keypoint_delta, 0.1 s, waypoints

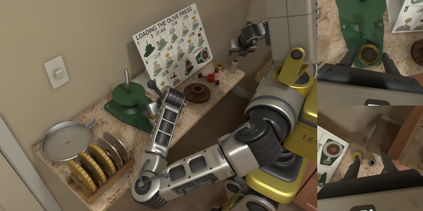R 371 724 1062, 2 84 54, 100 0 -5, 58. L -18 745 709, -29 80 53, 87 -1 48, 69. Base. Camera 827, -1 71 70, 100 1 0

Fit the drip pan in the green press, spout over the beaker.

R500500500499500499499500501 L497466486500499500500499500 B500500500
